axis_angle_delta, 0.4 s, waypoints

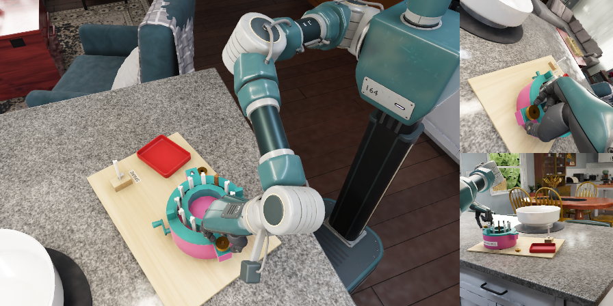R 607 30 107, -2 -6 -100, 42 -90 5, 19, tips 15 23 125, 15 71 126, 6 43 74, -10 40 66, -21 39 59. Base. Camera 785 282 721, -41 -52 -75, -78 62 -1

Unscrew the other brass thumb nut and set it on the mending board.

position: 0.1 0.0 0.1; rotation: -0.01 0.14 0.99 0.5; gripper: 1.2; thumb: 0.0 0.5 0.0; index: 0.0 -0.5 0.0; middle: 0.0 0.0 0.0; little: 0.0 0.0 0.0
base: 0.0 0.0 0.0
